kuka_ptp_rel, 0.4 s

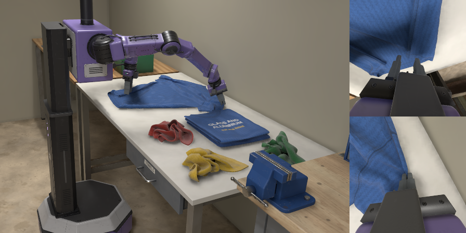R joints 102 14 31 56 -48 -34 -24, 729 -214 836, 47 3 -88, 80 -44 41, 3. L joints 70 27 90 130 -67 -113 106, 263 16 872, -9 0 -100, -56 -83 5, 35. Torso joints 743. Base. Camera -389 -1926 1546, 41 84 -37, 91 -42 5

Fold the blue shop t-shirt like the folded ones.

R: PTP_REL {A1 -0.25, A2 -0.05, A3 0.02, A4 -0.21, A5 -0.02, A6 0.09, A7 -0.08}
R: GRIP(5.7)
L: PTP_REL {A1 -1.16, A2 -0.88, A3 -0.54, A4 -0.96, A5 -1.00, A6 0.26, A7 0.21}
SET_torso({t1 1.5})
